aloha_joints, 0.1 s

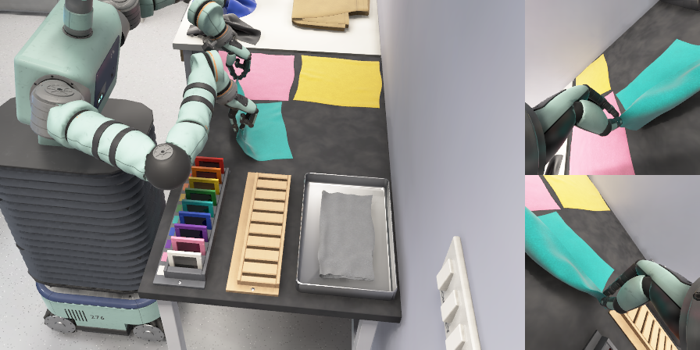R joints 92 51 -60 122 100 -113 114, 490 -61 95, -13 -2 -99, 98 16 -13, 0, tips 11 27 104, 15 38 104, 6 38 53. L joints 96 65 -63 135 115 -125 149, 450 143 111, -13 -4 -99, -95 -28 13, 0, tips 13 -35 102, 14 -48 103, 6 -38 53. Torso joints 137. Base. Camera 659 -1122 973, -8 71 -70, 99 11 0
[1.676, 1.136, -1.098, 2.349, 2.011, -2.187, 2.598, 0.00, 0.013, -0.035, 0.102, 0.014, -0.048, 0.103, 0.006, -0.038, 0.053, 1.606, 0.894, -1.053, 2.121, 1.743, -1.965, 1.996, 0.00, 0.011, 0.027, 0.104, 0.015, 0.038, 0.104, 0.006, 0.038, 0.053, 0.137, 0.000, 0.000, 0.000]

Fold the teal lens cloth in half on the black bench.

[1.646, 1.128, -1.100, 2.340, 1.970, -2.180, 2.583, 0.00, 0.014, -0.038, 0.101, 0.015, -0.046, 0.103, 0.006, -0.038, 0.053, 1.581, 0.883, -1.050, 2.109, 1.716, -1.962, 1.982, 0.00, 0.013, 0.038, 0.101, 0.017, 0.029, 0.100, 0.006, 0.038, 0.053, 0.137, 0.000, 0.000, 0.000]
